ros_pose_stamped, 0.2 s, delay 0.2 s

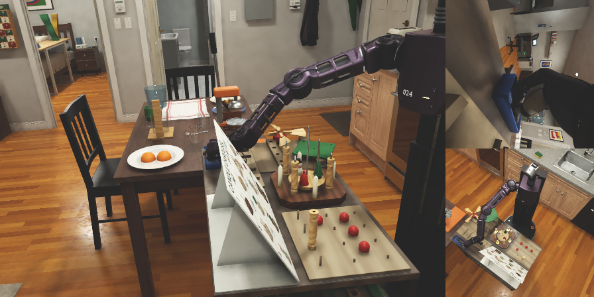R 609 -451 33, -13 -70 -70, 93 -32 15, 14, tips 12 24 104, 20 49 106, 5 52 106, -9 36 47, -19 35 43. Base. Camera 1050 709 617, -35 -84 -40, -91 41 -5
pose: {position: {x: 0.6088, y: -0.4514, z: 0.0332}, orientation: {x: 0.768, y: 0.512, z: -0.270, w: 0.276}}
gripper: {position: 0.0141}
thumb: {thumb_x: 0.0120, thumb_y: 0.0240, thumb_z: 0.1041}
index: {index_x: 0.0199, index_y: 0.0495, index_z: 0.1056}
middle: {middle_x: 0.0049, middle_y: 0.0520, middle_z: 0.1055}
ring: {ring_x: -0.0090, ring_y: 0.0356, ring_z: 0.0473}
little: {little_x: -0.0185, little_y: 0.0349, little_z: 0.0432}
base: {forward: 0.0000, left: 0.0000, turn_left: 0.000}

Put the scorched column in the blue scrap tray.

pose: {position: {x: 0.6088, y: -0.4515, z: 0.0331}, orientation: {x: 0.768, y: 0.512, z: -0.270, w: 0.275}}
gripper: {position: 0.0210}
thumb: {thumb_x: 0.0119, thumb_y: 0.0193, thumb_z: 0.1042}
index: {index_x: 0.0201, index_y: 0.0539, index_z: 0.1059}
middle: {middle_x: 0.0049, middle_y: 0.0564, middle_z: 0.1057}
ring: {ring_x: -0.0091, ring_y: 0.0357, ring_z: 0.0470}
little: {little_x: -0.0182, little_y: 0.0349, little_z: 0.0432}
base: {forward: 0.0000, left: 0.0001, turn_left: 0.000}
